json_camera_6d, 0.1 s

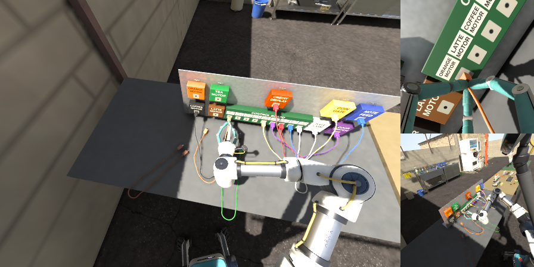R 150 -54 762, 18 -77 61, -3 62 79, 2, tips 0 -5 198, 6 5 199, -7 5 199. Base. Camera 727, 0 -46 -89
{"arm": {"position": [0.150, -0.054, 0.762], "rotation": [0.984, 0.158, -0.084, -0.031, 0.616, 0.787], "gripper": 0.002, "thumb": [0.000, -0.005, 0.198], "index": [0.006, 0.005, 0.199], "middle": [-0.007, 0.005, 0.199]}, "base": [0.000, 0.000, 0.000]}

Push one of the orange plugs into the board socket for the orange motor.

{"arm": {"position": [0.154, -0.069, 0.770], "rotation": [0.983, 0.161, -0.084, -0.033, 0.613, 0.789], "gripper": 0.005, "thumb": [0.000, 0.006, 0.195], "index": [-0.010, -0.006, 0.192], "middle": [0.009, -0.005, 0.192]}, "base": [0.000, 0.000, 0.000]}
